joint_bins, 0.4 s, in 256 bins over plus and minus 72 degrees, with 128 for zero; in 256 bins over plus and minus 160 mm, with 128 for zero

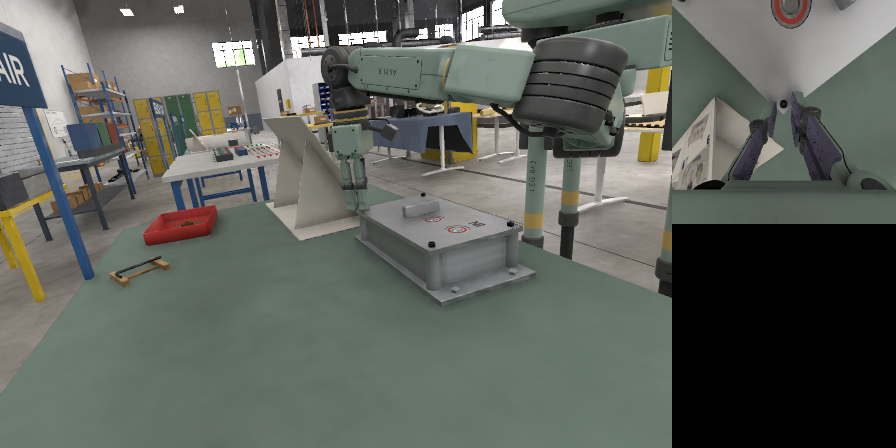R joints -18 103 74 108 73 100 150, 580 -278 953, 0 0 -100, 90 45 0, 19. Torso joints 616. Base. Camera 1070 247 1139, -60 -74 -30, -75 65 -12

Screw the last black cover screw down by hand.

126 133 131 128 125 124 86 40 128 128 128 128
